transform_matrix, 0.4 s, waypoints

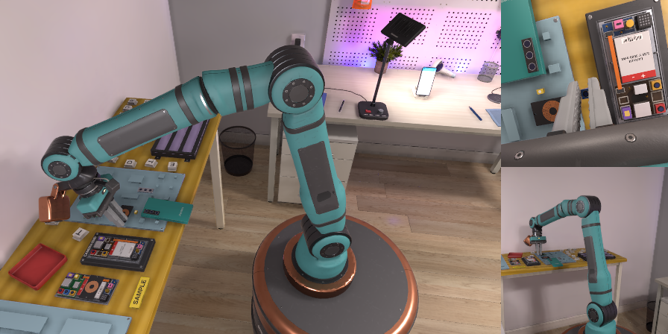R 591 300 55, -35 -6 -93, -19 98 0, 11. Camera 63 769 809, 24 -70 -67, -95 -32 0
matrix: -0.916 -0.187 -0.355 0.591 -0.176 0.982 -0.065 0.300 0.360 0.003 -0.933 0.055; gripper: 0.011

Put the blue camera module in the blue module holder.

matrix: -0.891 -0.196 -0.409 0.586 -0.179 0.981 -0.078 0.264 0.416 0.003 -0.909 0.027; gripper: 0.009
